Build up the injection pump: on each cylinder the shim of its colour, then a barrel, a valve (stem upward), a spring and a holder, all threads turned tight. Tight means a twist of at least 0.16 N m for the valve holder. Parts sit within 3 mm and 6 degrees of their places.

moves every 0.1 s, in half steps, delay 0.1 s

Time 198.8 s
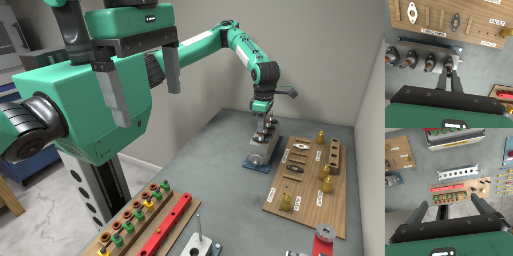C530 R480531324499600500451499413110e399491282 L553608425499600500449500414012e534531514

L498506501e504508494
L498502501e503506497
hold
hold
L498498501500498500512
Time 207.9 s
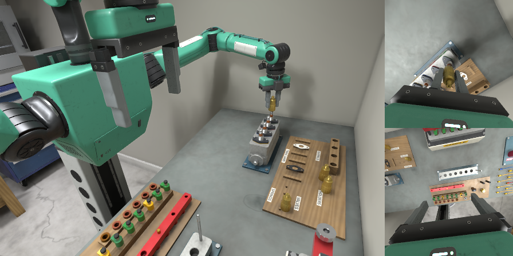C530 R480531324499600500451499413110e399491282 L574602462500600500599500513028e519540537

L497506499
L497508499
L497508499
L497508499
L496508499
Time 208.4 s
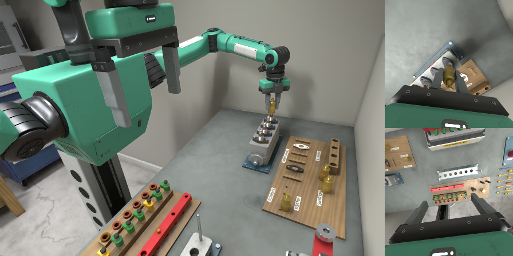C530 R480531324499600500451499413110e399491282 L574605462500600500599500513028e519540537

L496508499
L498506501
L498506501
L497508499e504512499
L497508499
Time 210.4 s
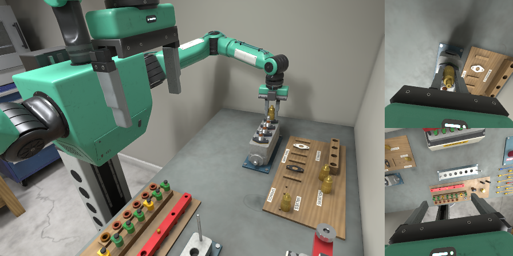C530 R480531324499600500451499413110e399491282 L574612462500600500584500446028e519544537

L496496499501608502500
L494496500501608502500
L494496500501608502500
L494496500501608502500e503496497
L494496500500608500500
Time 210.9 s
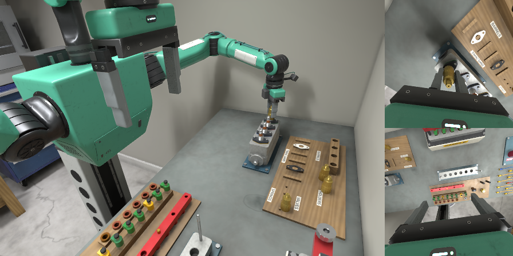C530 R480531324499600500451499413110e399491282 L574612461500600500500500400028e520544537

L494496500500608500500
L494496502503610501500e503498497
L494496502503610501500
L494498502503608501500
L496498501501608502500e503496497
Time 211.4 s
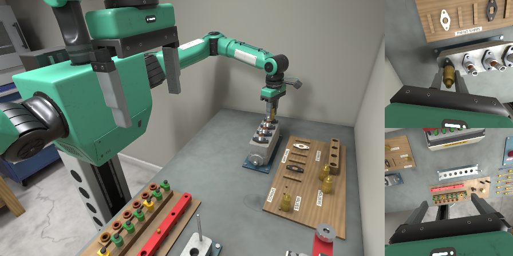C530 R480531324499600500451499413110e399491282 L574612461500600500415500447028e519544537

L496498501501608502500
L496496501500608500500
L496496501500608500500
L496496501500608500500e503498497
L496496501502610499500
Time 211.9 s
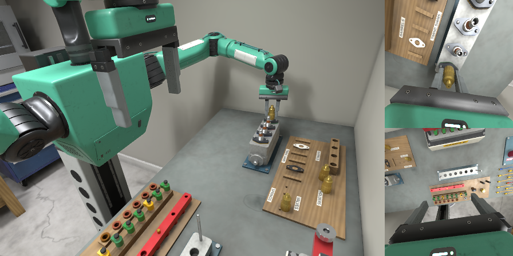C530 R480531324499600500451499413110e399491282 L574613461500600499409500542028e519545537

L496496501502608499500
L496496501503608501500e503496497
L496496501501608502500
L496496501500608500500
L498496501500610500500e503498497
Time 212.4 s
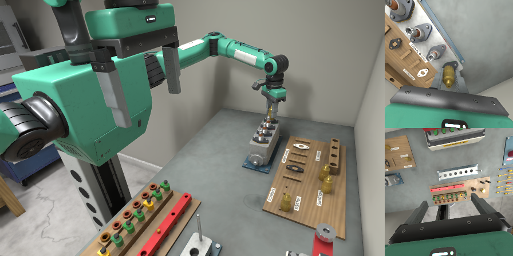C530 R480531324499600500451499413110e399491282 L574613461500600500486500599028e520545537

L498496501502610499500
L497496499502600499510
L497498499500564500509
hold
hold
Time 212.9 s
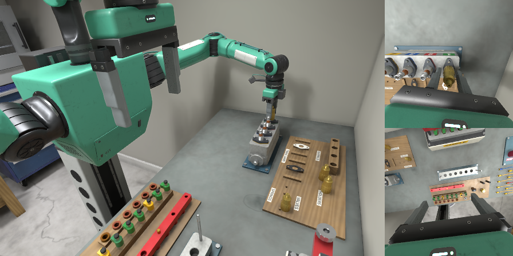C530 R480531324499600500451499413110e399491282 L574613461500600500567500575038e520545537

L496496499500492500500
L496496499500454500500e501490497
L497498499499414498500
L497498499499392498500
L498498501500388500500
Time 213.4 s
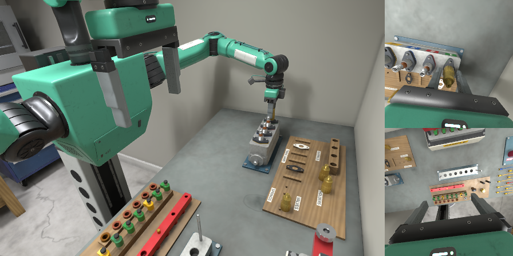C530 R480531324499600500451499413110e399491282 L574613461500600500541500591037e519545537

L498496501500388500500e503496497
L497498499500390500500
L497498499500390500500
L497498499500388500500e504494494
L498496501500388500500
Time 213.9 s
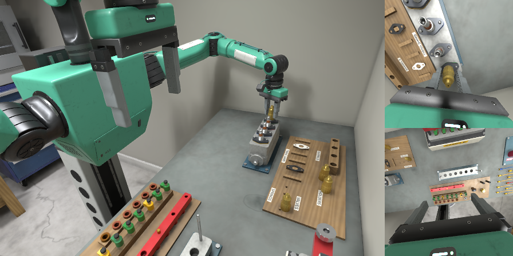C530 R480531324499600500451499413110e399490282 L574613461500600500443500583037e519545537

L497496499500388500500
L496498499500388500500
L496498501500388500500e503498497
L498498501500388500500
L497498499500388500500
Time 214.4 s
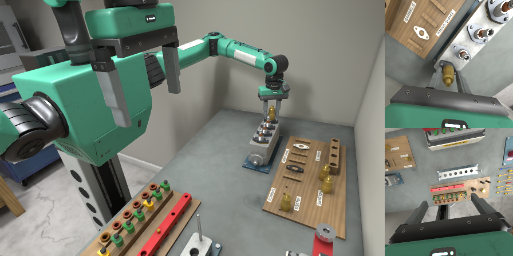C530 R480531324499600500451499413110e399491282 L574613462500600500400500494037e519545537

L497498499500388500500e504494494
L497496499500390500500
L497496499500388500500
L496498499500388500500
L498498501500388500500e503496497
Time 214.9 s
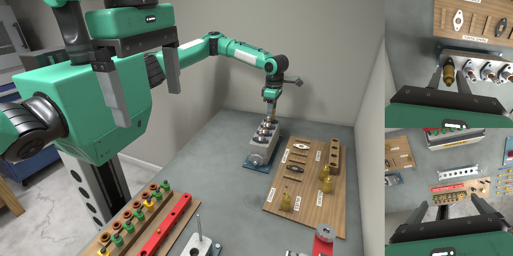C530 R480531324499600500451499413110e399491282 L574613461500600500454500411037e520544537

L498498501500388500500
L497496499499390498500
L497498499499390498500e501494497
L496498499500388500500
L497496499500388500500
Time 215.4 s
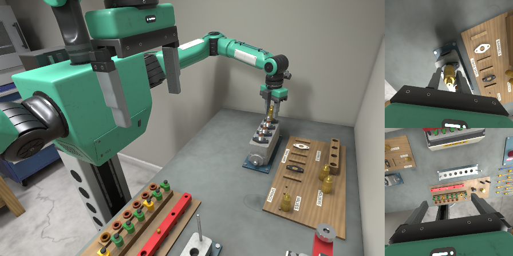C530 R480531324499600500451499413110e399491282 L574613462500600500552500414037e520544537

L497496499500388500500
L498498501500388500500e503496497
L498498501499388498500
L497498499499396498500
L496498499500434500500
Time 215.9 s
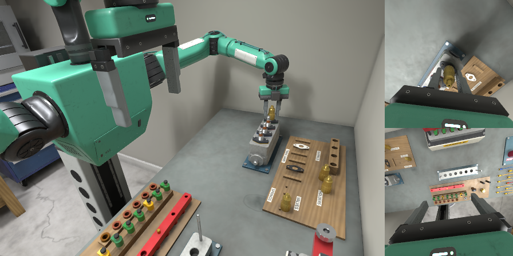C530 R480531324499600500451499413110e399490282 L574612462500600500600500501037e520543537

L497498499500476500500
hold
L497498499500500500482
hold
hold
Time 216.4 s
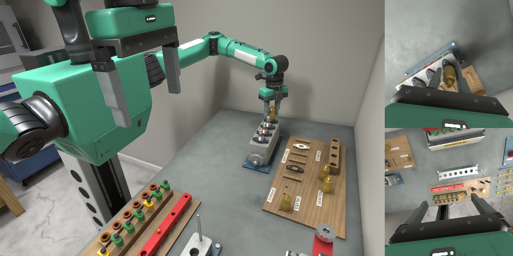C530 R480531324499600500451499413110e399490282 L574613461500600500595500530032e520544537

hold
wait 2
L496496501500546500500e501492497
L496496501500592500500
L496496499500610500500
L496496499500612500500
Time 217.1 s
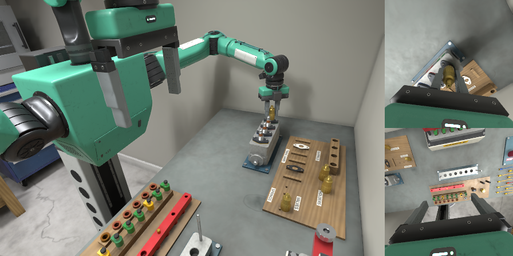C530 R480531324499600500451499413110e399491282 L574613462500600500600500498029e520543537

L496496499500612500500e503498497
L496496499500612500500
L496496499500612500500
L496496499500612500500e504496494
L496496499500612500500
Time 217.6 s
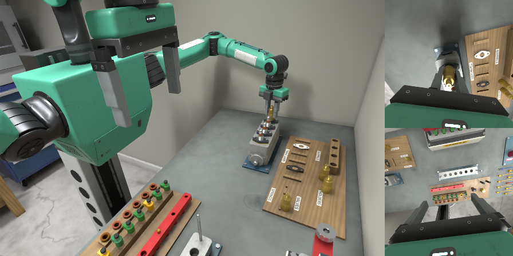C530 R480531324499600500451499413110e399490282 L574613461500600500550500413029e519544537

L496496499502612499500
L494496500503612501500
L494496502501612502500e503496497
L494498502501612502500
L496498501502612499500
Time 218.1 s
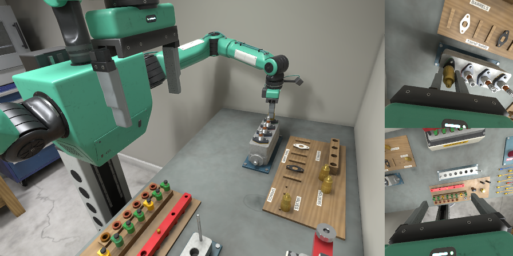C530 R480531324499600500451499413110e399491282 L574613461500600500451500413029e519544537

L496498501502612499500
L496498501501612502500e503496497
L496498501501612502500
L496498501502612499500
L496496501502612499500e503498497
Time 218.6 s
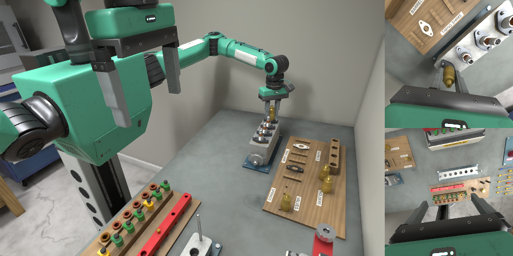C530 R480531324499600500451499413110e399490282 L574613461500600499400499497029e520544537

L496496501500612500500
L496496501500612500500
L496496501502612499500e503498497
L496496501502612499500
L496496501502612499500
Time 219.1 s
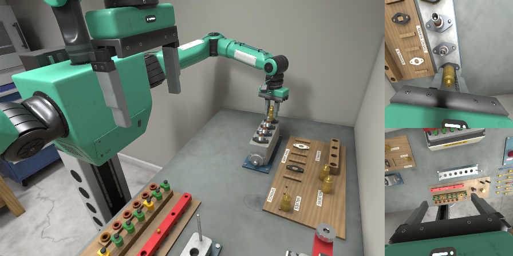C530 R480531324499600500451499413110e399490282 L574613461500600500446501584029e519545537

L496496501501612502500e503496497
L496496501501612502500
L498496501502610499500
L498496501502604499510
L498496501500566500508
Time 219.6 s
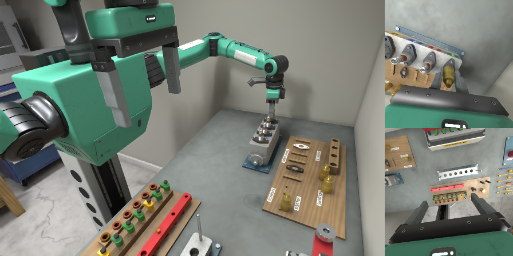C530 R480531324499600500451499413110e399490282 L574613461500600500544500590029e520545537

L498496501500526500500
L497498499
L497498499500492500500e504492494
L497498499500454500500e504492494
L497496499500412500500
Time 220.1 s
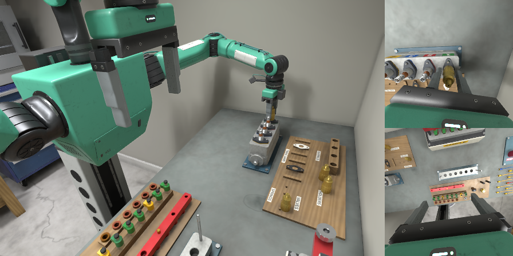C530 R480531324499600500451499413110e399490282 L574613462500600500567500574037e520545537

L496498499500392500500
L496498501500388500500e504496494
L498498501500388500500
L497496499499388498500
L496498499502388499500
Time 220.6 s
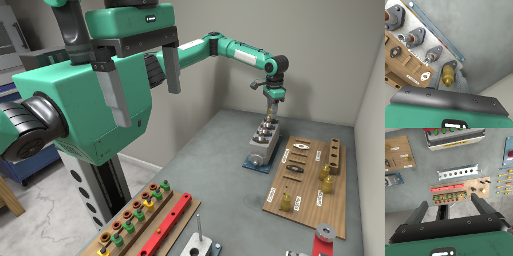C530 R480531324499600500451499413110e399491282 L574613462500600500481500598037e520545537

L497498499500388500500e504492494
L497498499500388500500
L497496499500388500500
L497496499500390500500
L498498501500390500500e503496497
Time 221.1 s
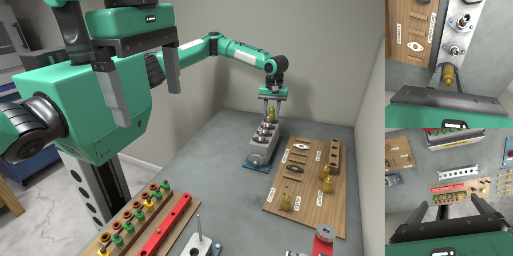C530 R480531324499600500451499413110e399491282 L574613461500600500406500534037e520545537

L498498501500388500500
L497498499500388500500
L496498499500388500500e504496494
L497498499500388500500
L497496499500388500500
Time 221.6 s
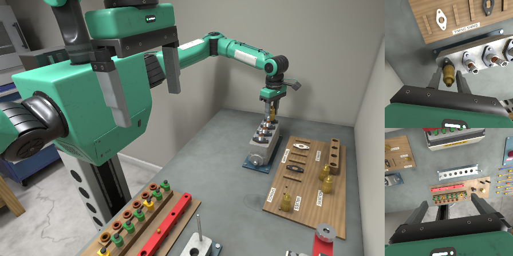C530 R480531324499600500451499413110e399491282 L574613462500600500422500437037e520544537

L497498499500388500500
L498498501500388500500e504494494
L496498501500388500500
L497496499499390498500
L496498499500390500500
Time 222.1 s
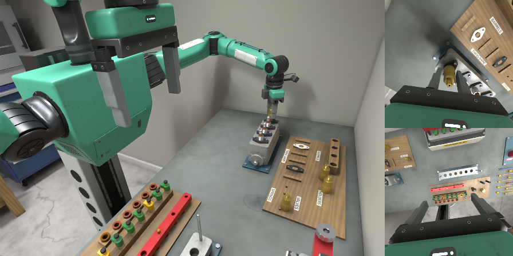C530 R480531324499600500451499413110e399491282 L574613462500600500514500401037e520544537

L497496499500388500500e504492494
L498498501500388500500
L497496499499388498500
L497498499500388500500
L497498499500388500500e504492494
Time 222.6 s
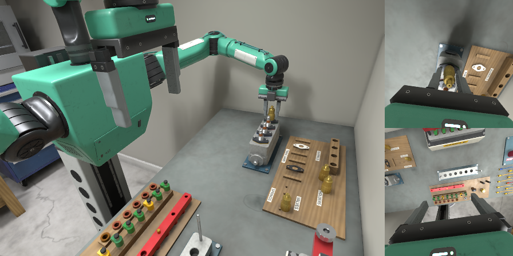C530 R480531324499600500451499413110e399491282 L574613462500600500592500460037e520544537

L498498501500396500500
L497496499500434500500
hold
hold
L498498501499500498483
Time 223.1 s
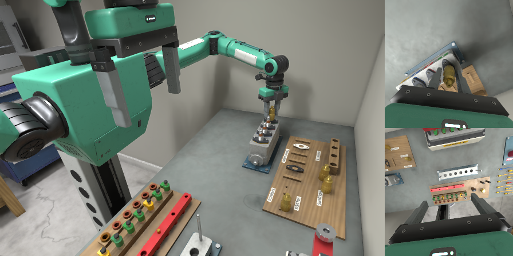C530 R480531324499600500451499413110e399491282 L574613461499600500596501529037e520543537

hold
hold
hold
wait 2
L496496499502546499500
L496496499502592499500
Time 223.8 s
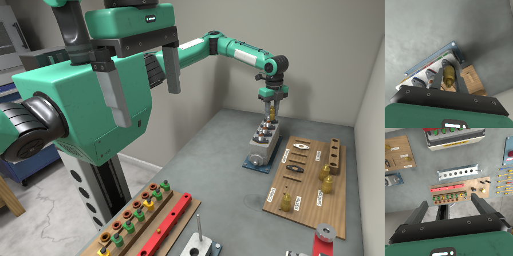C530 R480531324499600500451499413110e399491282 L574613462500600499596500529028e519543537

L496498499500610500500e503500497
L496498499501610502500
L496498499500612500500
L496498499500612500500e504496494
L496498499501612502500
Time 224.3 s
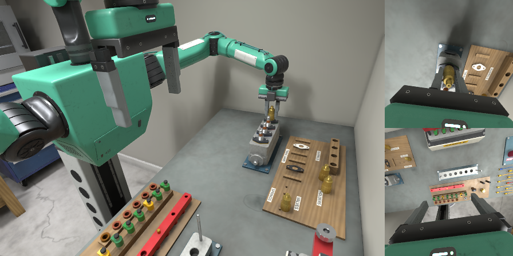C530 R480531324499600500451499413110e399491282 L574613462500600500580500440028e520544537

L496498499501612502500
L496498499500612500500
L494498500500612500500e503498497
L494498500500610500500
L494498502502612499500
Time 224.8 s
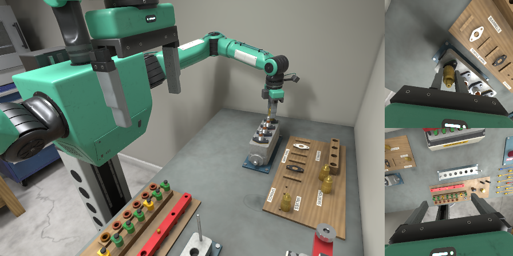C530 R480531324499600500451499413110e399491282 L574613461500600500490500400028e520544537

L494498502503612501500e503498497
L494498502501612502500
L494498502501612502500
L496498501502610499500e503498497
L496498501502610499500
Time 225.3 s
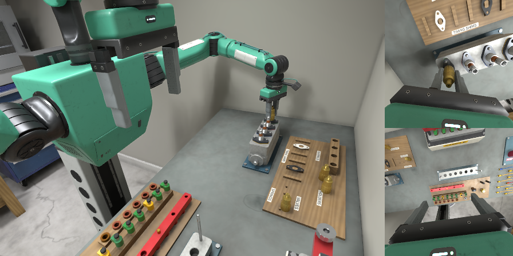C530 R480531324499600500451499413110e399491282 L574613461500600499410500457028e519545537

L496498501502612499500
L496498501503612501500e503496497
L496498501502612499500
L496498501500612500500
L497498503500612500500e503500497
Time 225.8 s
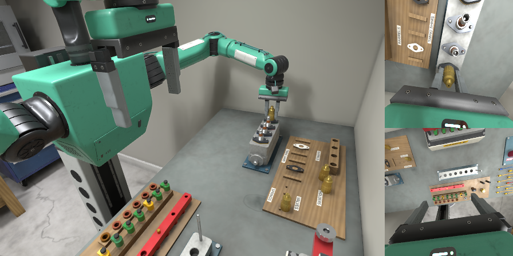C530 R480531324499600500451499413110e399491282 L574613461500600500416500555028e520545537

L497498503500612500500
L496498501502612499500
L496498501502612499500e504494494
L498498501500612500500
L498498501500612500500
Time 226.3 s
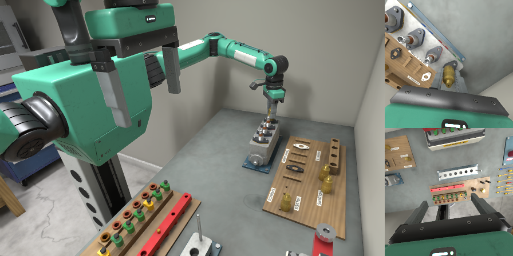C530 R480531324499600500451499413110e399491282 L574613461500600500504500600028e520545537

L498498501500604500510
L498498501500566500509
hold
hold
L496496499500492500500
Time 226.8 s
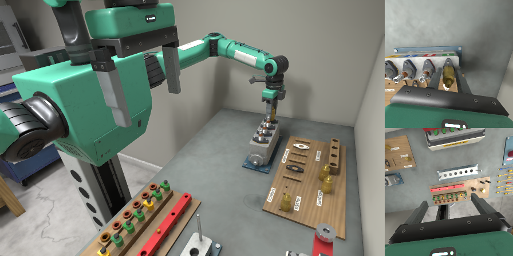C530 R480531324499600500451499413110e399491282 L574613462500600500568500574037e520545537

L496496499500454500500
L497498499502414499500e503492497
L497498499502394499500
L497496499500388500500
L497498499500388500500e503498497
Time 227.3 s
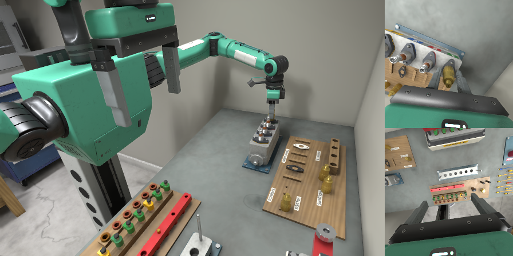C530 R480531324499600500451499413110e399490282 L574613462500600500522500598037e520545537

L498498501499388498500
L497496499499388498500
L497498499500388500500e503498497
L497498499500390500500
L498498501500388500500e504494494
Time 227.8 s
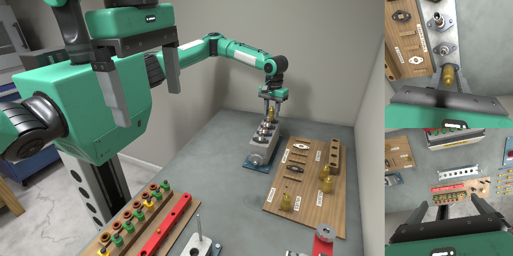C530 R480531324499600500451499413110e399490282 L574613462500600500427500569037e520545537

L498498501500388500500
L497496499500388500500
L496498499500390500500e503498497
L496498499500388500500
L497496499500388500500
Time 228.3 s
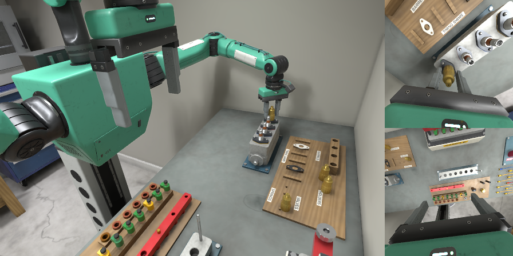C530 R480531324499600500451499413110e399490282 L574613462500600500404500473037e520545537

L497498499500388500500e504494494
L498498501500388500500
L497496499500388500500
L497498499500388500500
L497498499499390498500e504494494
